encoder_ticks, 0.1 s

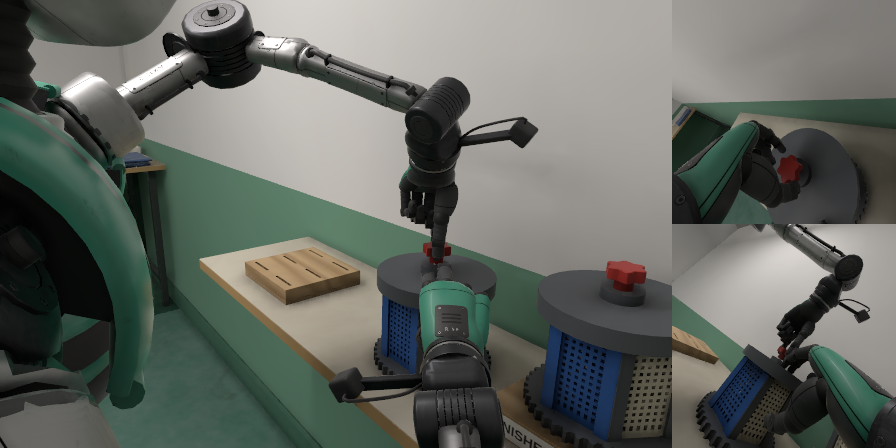R joints 40 48 -55 116 39 1 11, 502 25 119, 48 68 -55, 31 46 83, 70, tips 15 4 125, 24 89 125, 6 89 125, -10 40 66, -21 39 59. L joints 134 19 -122 92 90 -91 122, 563 113 188, 0 0 -100, -53 -85 0, 29, tips 15 -16 124, 15 -77 125, 7 -43 74, -10 -40 66, -21 -39 59. Torso joints 191. Base. Camera 153 -441 413, 39 88 -28, 91 -41 -1
2505,2592,1425,3372,2494,2062,2172,70,15,4,125,24,89,125,6,89,125,-10,40,66,-21,39,59,3578,2263,664,3093,3074,1014,3431,29,15,-16,124,15,-77,125,7,-43,74,-10,-40,66,-21,-39,59,191,0,0,2048

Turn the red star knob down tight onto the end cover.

2511,2593,1412,3364,2494,2056,2172,55,15,4,125,23,75,125,6,81,125,-10,40,66,-21,39,59,3521,2156,659,2891,3207,859,3640,29,15,-16,124,15,-77,125,7,-43,75,-10,-40,66,-21,-39,59,191,0,0,2048
